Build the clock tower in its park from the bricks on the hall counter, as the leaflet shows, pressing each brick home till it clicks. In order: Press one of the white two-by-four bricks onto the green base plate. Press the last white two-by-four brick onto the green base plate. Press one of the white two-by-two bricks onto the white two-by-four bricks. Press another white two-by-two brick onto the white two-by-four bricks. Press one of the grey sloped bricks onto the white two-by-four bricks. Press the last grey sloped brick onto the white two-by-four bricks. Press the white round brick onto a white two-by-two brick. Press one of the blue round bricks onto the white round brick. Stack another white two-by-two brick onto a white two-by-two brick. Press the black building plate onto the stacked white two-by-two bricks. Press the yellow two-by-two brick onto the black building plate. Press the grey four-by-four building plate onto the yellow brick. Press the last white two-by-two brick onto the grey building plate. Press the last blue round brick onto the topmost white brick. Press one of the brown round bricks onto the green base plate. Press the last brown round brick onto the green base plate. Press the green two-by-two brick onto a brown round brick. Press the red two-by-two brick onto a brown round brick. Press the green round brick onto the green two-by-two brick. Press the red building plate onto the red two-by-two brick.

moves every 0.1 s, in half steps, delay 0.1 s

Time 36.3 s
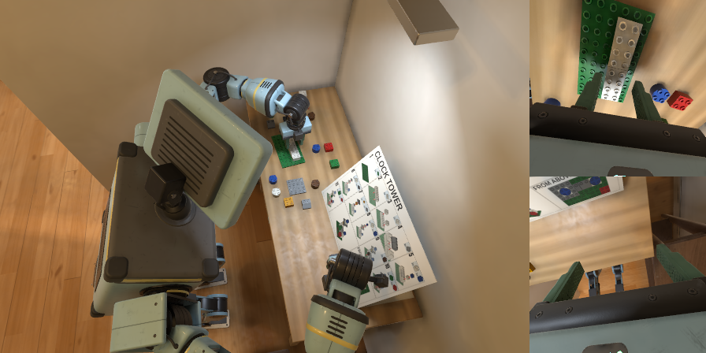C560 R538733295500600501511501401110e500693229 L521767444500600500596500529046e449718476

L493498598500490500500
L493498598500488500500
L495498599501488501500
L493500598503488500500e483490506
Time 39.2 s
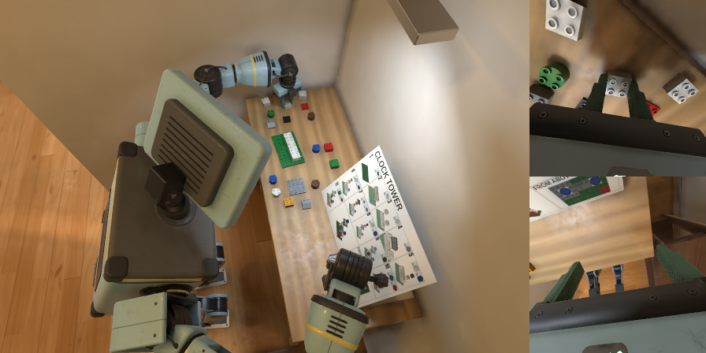C560 R538733295500600501511500401110e500694229 L517776499500600500587500550030e443718478

L499458460500506500500
L499468428500512500500
L499474411500516500500
L497480404499516501500
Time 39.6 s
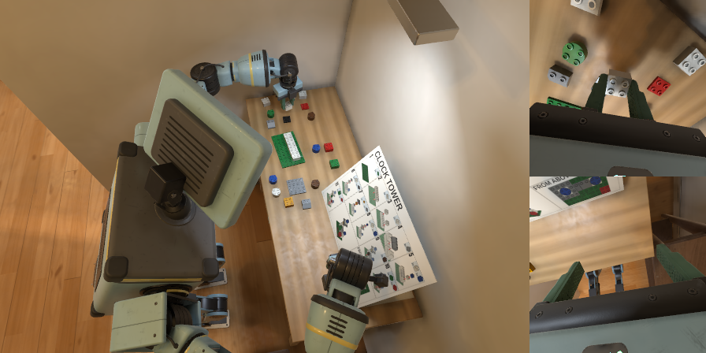C560 R538733295500600501511500401110e500694229 L517768485501600500591499542030e440716479

L496482403499516501500
L497484404499514501500
L497486410499514501500
L499490417497514500500e514492497
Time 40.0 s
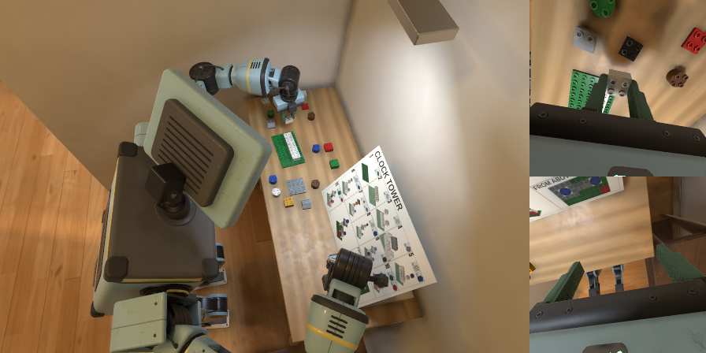C560 R538733295500600500511500401110e500694229 L516764465500600500595500532030e441716479

L498502438497510500500e511496497
L499514458500508500500
L499524477
L501524493500502500500
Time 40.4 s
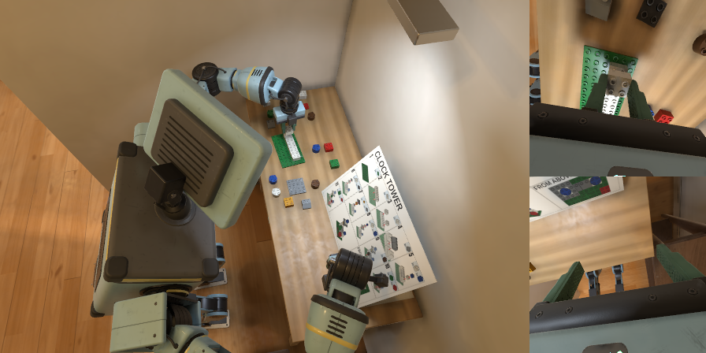C560 R538733295500600501511500401110e500693229 L516767455500600500597500526030e443717478

L500514500
hold
hold
L500500500
hold
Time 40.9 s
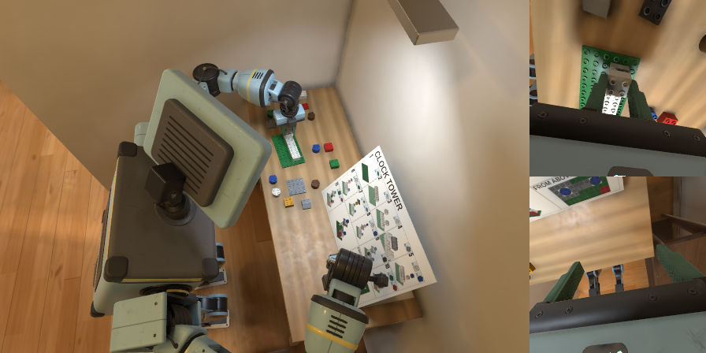C560 R538733295500600501511500401110e500693229 L516769455500600500597500526030e443717478

L500504500
L500510500
L500510500
L500508500
L500510500
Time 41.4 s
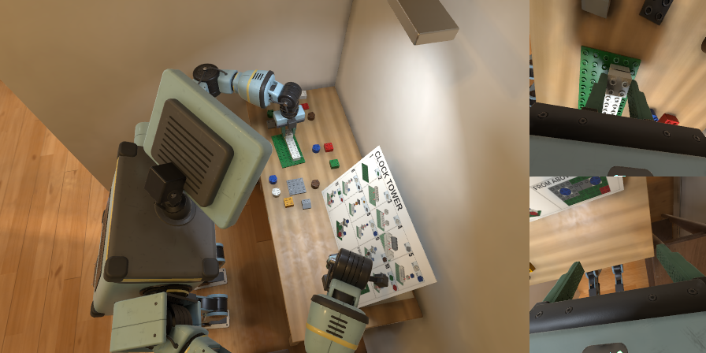C560 R538733295500600501511500401110e500693229 L516770455500600500597500526030e443718478

L499514499
L499518499
L499522499
L500520500
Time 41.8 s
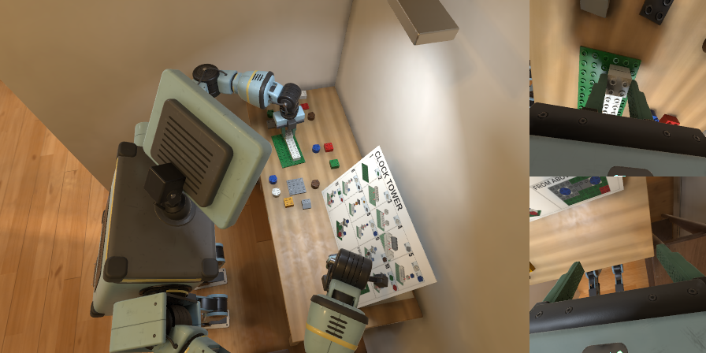C560 R538732295500600501511501401110e500693229 L516771454501600500597499526030e442718478

hold
hold
hold
L500510500
L500504500499500501513
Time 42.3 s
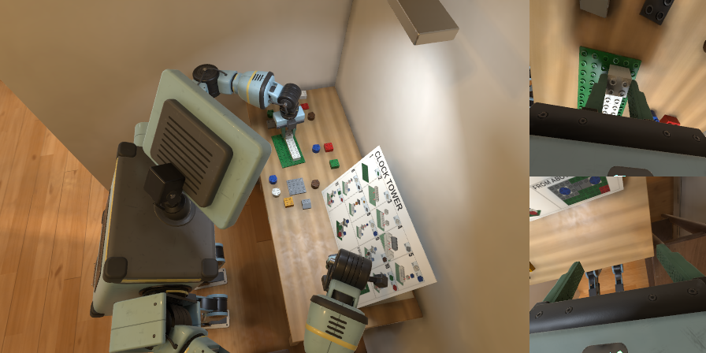C560 R538733294500600501511501401110e500694229 L516771454500600500597500526030e443718478

L500502500
hold
hold
hold
hold
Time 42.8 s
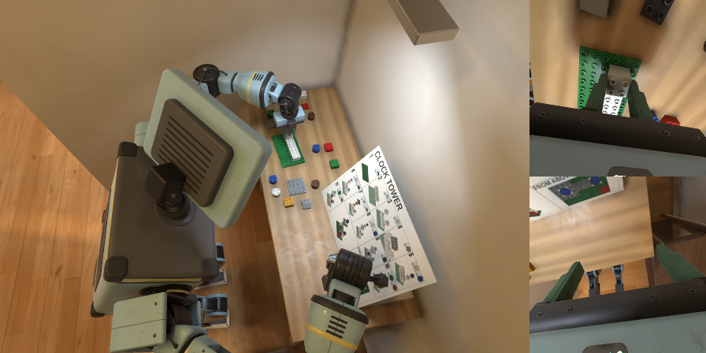C560 R538732295500600501511501401110e500693229 L516771454500600500597500525036e443718478

hold
hold
L500496500
L500478500
L499460504500500500503
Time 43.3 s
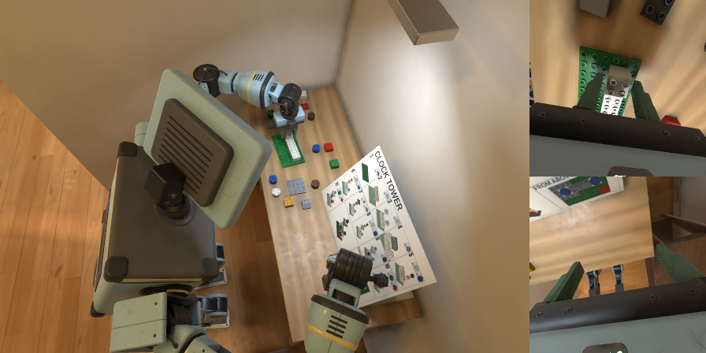C560 R538733295500600501511500401110e500693229 L516771455500600500597500525043e443718478

L485462530504498501500
L474472560509496503500
L466488580509494503500
L460502589509494503500
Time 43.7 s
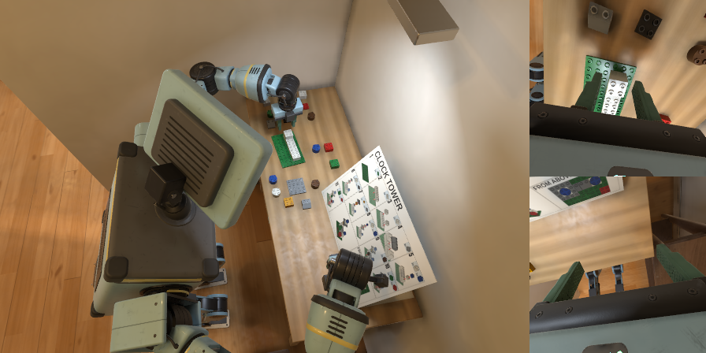C560 R538733295500600501511501401110e500693229 L513764461499600503596500527046e439716479

L459508593510494504500
L460506592510496504500
L460506592509496503500
L460508592509494503500
